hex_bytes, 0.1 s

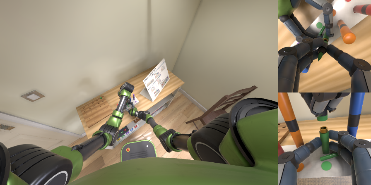R -126 875 425, -59 11 80, 81 0 59, 8, tips 0 -12 144, 12 13 146, -12 13 146. L -131 811 429, 10 99 -1, -97 10 21, 3, tips 0 11 144, 12 -10 146, -12 -10 146. Base. Camera 939, 0 84 54, 100 0 0

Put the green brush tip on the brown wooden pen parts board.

800800800800800800FFF8007A581A80085A81A80085A81A7FA7FE760800800800FFF800800800800800800800800800800800800
